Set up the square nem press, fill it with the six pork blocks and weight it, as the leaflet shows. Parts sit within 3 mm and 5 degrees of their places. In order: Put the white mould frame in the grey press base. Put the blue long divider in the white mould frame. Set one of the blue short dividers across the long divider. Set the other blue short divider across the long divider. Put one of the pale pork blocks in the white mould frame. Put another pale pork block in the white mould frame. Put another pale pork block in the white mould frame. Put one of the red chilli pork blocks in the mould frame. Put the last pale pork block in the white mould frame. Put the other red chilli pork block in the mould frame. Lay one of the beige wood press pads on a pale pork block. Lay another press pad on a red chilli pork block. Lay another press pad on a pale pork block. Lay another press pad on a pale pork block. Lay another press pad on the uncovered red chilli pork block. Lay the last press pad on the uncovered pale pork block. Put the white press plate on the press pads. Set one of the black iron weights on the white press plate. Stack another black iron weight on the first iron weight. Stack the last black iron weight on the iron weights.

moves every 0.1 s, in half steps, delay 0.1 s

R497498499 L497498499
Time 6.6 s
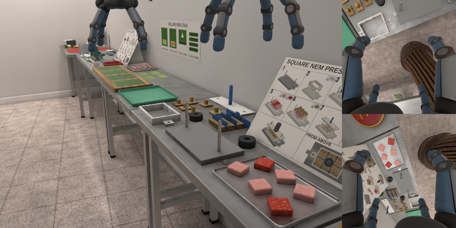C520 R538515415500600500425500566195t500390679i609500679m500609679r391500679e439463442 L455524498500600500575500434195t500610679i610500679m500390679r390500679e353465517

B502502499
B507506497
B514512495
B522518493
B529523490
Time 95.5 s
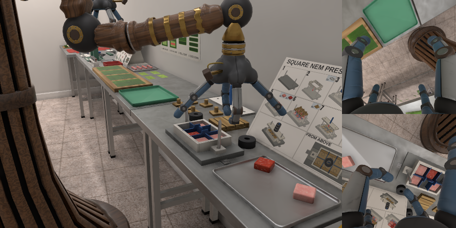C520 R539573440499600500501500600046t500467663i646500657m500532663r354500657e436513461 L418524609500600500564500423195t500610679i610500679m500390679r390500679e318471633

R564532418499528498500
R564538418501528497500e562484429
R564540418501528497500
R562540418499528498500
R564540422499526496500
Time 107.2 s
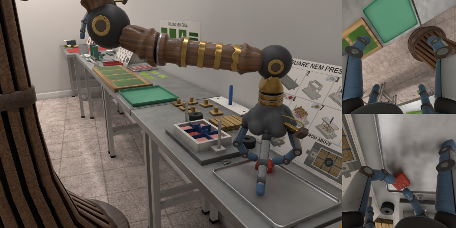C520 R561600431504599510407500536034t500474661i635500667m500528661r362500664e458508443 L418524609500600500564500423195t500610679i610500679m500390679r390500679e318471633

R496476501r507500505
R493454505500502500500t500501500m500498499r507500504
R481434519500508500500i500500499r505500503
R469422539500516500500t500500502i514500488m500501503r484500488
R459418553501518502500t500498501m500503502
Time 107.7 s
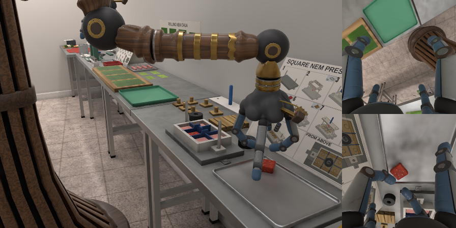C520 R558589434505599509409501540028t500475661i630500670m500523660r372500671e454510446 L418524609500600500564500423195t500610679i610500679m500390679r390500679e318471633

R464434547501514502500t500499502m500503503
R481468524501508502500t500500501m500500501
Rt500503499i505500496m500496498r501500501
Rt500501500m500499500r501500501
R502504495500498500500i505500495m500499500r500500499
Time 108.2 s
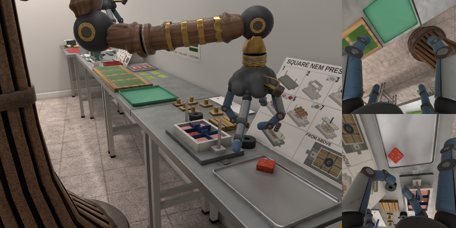C520 R553578441505599509413501549029t500476662i641500662m500524662r355500659e446512452 L417524609500600500564500423195t500610679i610500679m500390679r390500679e318471633

R508514487498492501500t500502499i502500498m500497499r501500500
R515528476494486502500t500499500i503500497m500501500r498500498
R522542467492478503500t500502499i503500497m500498499r500500501
R526550461492474503500m500498499r502500502
R527546463492476503500t500499500i504500496m500501500r502500502
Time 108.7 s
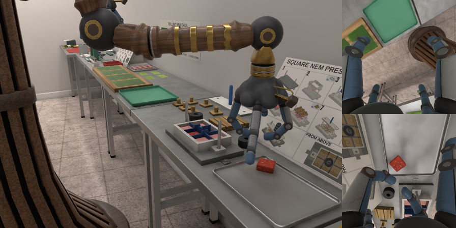C520 R557586435502600505407500536027t500476662i641500662m500523662r354500658e451511449 L418524609500600500564500423195t500610679i610500679m500390679r390500679e318471633

R525540468492480503500t500493501m500507501r499500499e537486468
R515536478494486500500t500490501m500511502e526488465
R505534485497494499500e513492476
R498522494499498498500r496500496e505498490
R498508501
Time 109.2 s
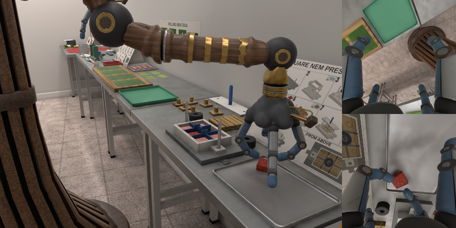C520 R561597429499600500403499524044t500468663i641500662m500532663r357500660e460507441 L418524609500600500564500423195t500610679i610500679m500390679r390500679e318471633

hold
R498498501500500500500r496500496
hold
hold
R496504499
R496514501t500499500m500499499r497500497
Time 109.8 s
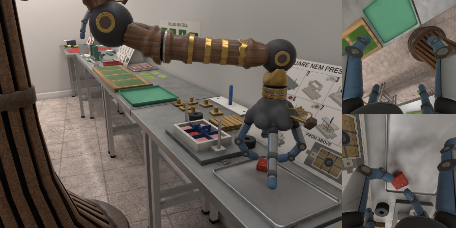C520 R561598429500600500403500523046t500467663i641500662m500533663r357500660e460507440 L418524609500600500564500423195t500610679i610500679m500390679r390500679e318471633

R496514501t500505500m500494499
R498508501t500510500
Rm500495500
Rt500499499m500496499
Rt500499497i502500498m500492496r499500499
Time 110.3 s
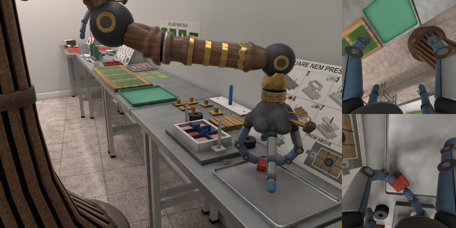C520 R561600429500600500403500523039t500473664i641500662m500531664r358500661e460507440 L418524609500600500564500423195t500610679i610500679m500390679r390500679e318471633

R497502499i498500502m500491495r504500503
Rt500504498i495500504r506500505
Ri495500504m499494497r506500504
Ri495500503r503500502
R496486501t500504498i496500503
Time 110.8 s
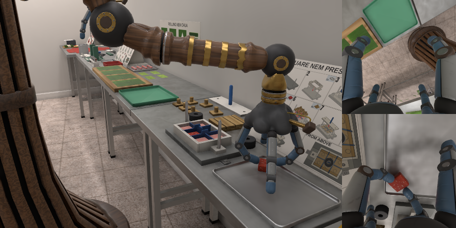C520 R561600429500600500403500523039t500470663i636500666m501528663r366500667e460507440 L418524609500600500564500423195t500610679i610500679m500390679r390500679e318471633

R496464501i497500502r506500504
R489442512500508500500i495500503
R477430530500516500500i497500502
R465424544500522500500i497500502r503500502
R459422551500524500500i497500502r502500501
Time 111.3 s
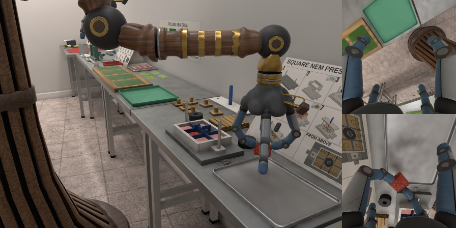C520 R558587434501600500405500531039t500470663i630500670m500528663r372500671e455509444 L418524609500600500564500423195t500610679i610500679m500390679r390500679e318471633

R456428556499526503500i498500501
R452440562499528503500
R452458562501530502500i499500500r502500501
R454476561501532502500i498500501
R454492561501534502500i497500502r503500501
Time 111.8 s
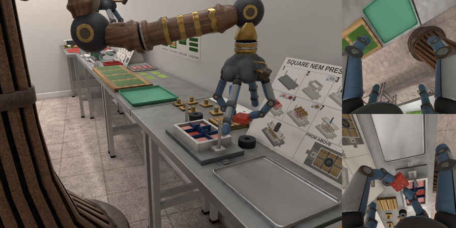C520 R546572450501600500416501555039t500470663i627500672m500528663r374500672e443512456 L418524609500600500564500423195t500610679i610500679m500390679r390500679e318471633

R453506564501534502500i496500502
R448518567501534502500i497500501r503500501
R445530571501534502500
R446536570501530502500i498500501e448498546
R451540564501526502500
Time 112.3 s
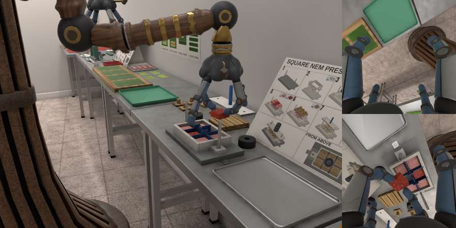C520 R533576469500600500439500579039t500470663i622500674m500528663r378500674e430513467 L418524609500600500564500423195t500610679i610500679m500390679r390500679e318471633

R463542545500518500500
R480542522500508500500
R494528506
hold
R499502498
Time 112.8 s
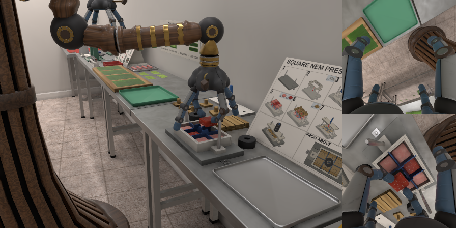C520 R526585477500600500448500585039t500470663i621500675m500528663r378500674e423512473 L417524609500600500564500423195t500610679i610500679m500390679r390500679e318471633

hold
hold
R499506496
R501518496
R501528497
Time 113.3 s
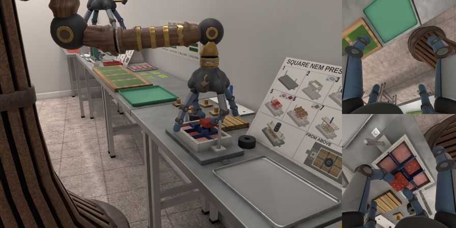C520 R526587477500600500448500585039t500470663i621500675m500528663r378500674e422512473 L417524609500600500564500423195t500610679i610500679m500390679r390500679e318471633

R499532498m498494497
R499526498t500502499m499497499
R499514498t500499500m501500500
Rm501501500
Rt500498500i502500499m500503500r498500499
